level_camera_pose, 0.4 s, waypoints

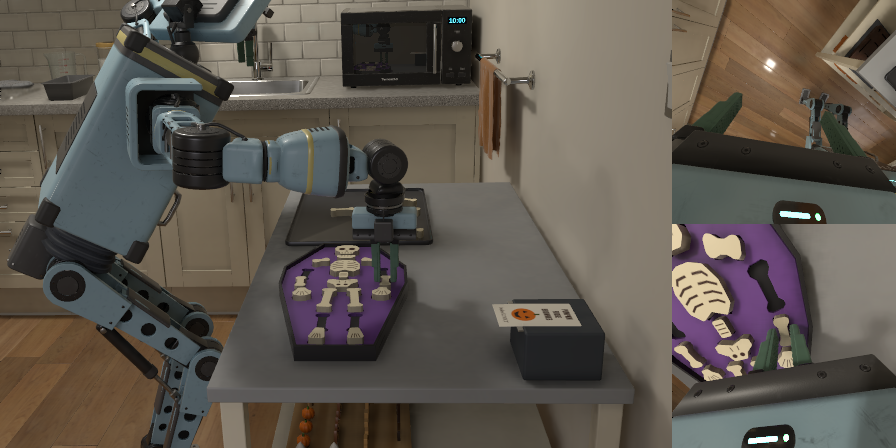R 73 516 1279, 0 100 0, 99 0 -11, 18. L -276 234 2311, 0 100 0, 32 0 -95, 110. Base. Camera 555, -1 31 95, 100 3 0
R518629570500600500599500489018 L431558828500600500532500405110 B500500500

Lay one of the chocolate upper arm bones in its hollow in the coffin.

R516621583500600500596500472018
